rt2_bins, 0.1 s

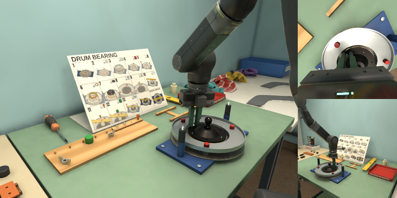R 339 -353 904, 0 0 -100, -90 -43 0, 12. Base. Camera 320 348 1239, 24 -91 -34, -96 -27 2

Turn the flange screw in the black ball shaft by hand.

0 128 128 128 128 128 128 255 128 128 128
